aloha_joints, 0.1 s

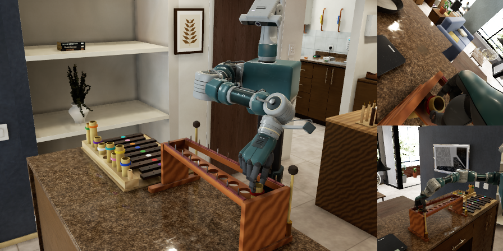R joints 94 -8 -94 60 58 -84 83, 645 174 193, 1 -2 -100, 97 -23 1, 15, tips 15 26 125, 16 67 125, 6 45 63, -10 43 56, -22 41 51. Torso joints 881. Base. Camera 1519 431 663, -83 -45 -32, -48 88 1
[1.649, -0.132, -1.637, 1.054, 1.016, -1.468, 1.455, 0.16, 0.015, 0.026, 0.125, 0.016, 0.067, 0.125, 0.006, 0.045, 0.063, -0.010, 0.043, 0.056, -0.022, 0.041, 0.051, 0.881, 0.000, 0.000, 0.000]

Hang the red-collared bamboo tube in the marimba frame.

[1.625, -0.134, -1.647, 1.054, 0.996, -1.454, 1.467, 0.00, 0.016, 0.032, 0.123, 0.016, 0.061, 0.123, 0.006, 0.045, 0.063, -0.011, 0.043, 0.055, -0.021, 0.041, 0.051, 0.881, 0.000, 0.000, 0.000]
